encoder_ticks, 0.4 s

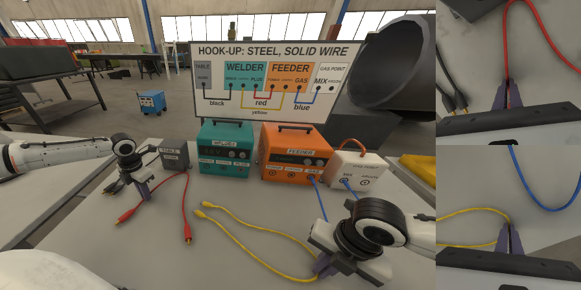R joints 89 41 -107 114 82 -75 89, 393 -158 16, 0 0 -100, -25 -97 0, 5. L joints 74 88 -90 109 84 -75 19, 357 461 20, 0 0 -100, -5 -100 0, 7. Torso joints 363. Base. Head 26 35. Camera 150 38 530, 74 36 -57, 43 -90 0
3061,2514,834,3345,2984,1200,3058,5,2890,3046,1022,3285,3005,1196,2265,7,363,0,0,2048,2339,2441

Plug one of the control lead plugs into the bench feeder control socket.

3061,2512,834,3344,2984,1199,3059,0,2887,3046,1021,3285,3004,1200,2265,0,363,0,0,2048,2339,2441
